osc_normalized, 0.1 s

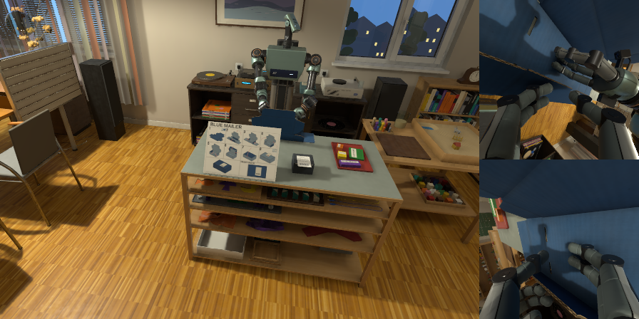R 639 61 831, 5 69 -72, -3 -72 -69, 29, tips 0 -24 146, 12 22 146, -12 21 146. L 571 77 871, 35 -64 -69, 33 -61 72, 27, tips 0 24 146, 12 -18 145, -12 -23 146. Base. Camera 2497 37 1754, -83 -13 -54, -18 98 3

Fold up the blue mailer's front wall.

[0.000, 0.000, 0.000, 0.000, 0.000, 0.000, 0.24, 0.000, 0.000, 0.000, 0.000, 0.000, 0.000, 0.000, 0.000, 0.000, 0.000, 0.000, 0.000, 0.000, 0.000, 0.000, 0.49, 0.000, 0.000, 0.000, 0.000, 0.000, 0.000, 0.000, 0.000, 0.000, 0.000, 0.000, 0.000]
